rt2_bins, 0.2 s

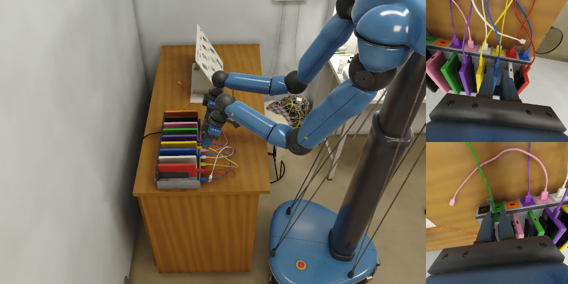R 602 -205 861, 26 4 -97, -18 98 0, 15. L 570 12 903, 35 6 -94, -17 99 0, 18. Base. Camera 342 1067 1915, 13 -72 -68, -99 -17 -1

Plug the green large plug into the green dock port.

0 128 128 127 128 128 128 254 128 128 128 128 128 128 207 128 128 128
